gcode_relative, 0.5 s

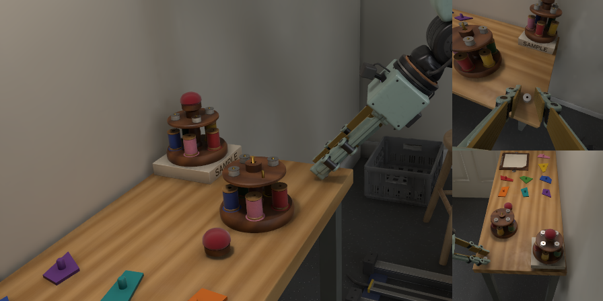R 576 -508 31, 17 -66 -73, -97 -25 0, 35. Camera 1490 -179 487, -78 -48 -39, -49 87 -9

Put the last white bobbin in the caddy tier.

G91 G1 X0.3 Y-0.2 Z-1.1 A0.0 B0.0 C0.0 S13.3
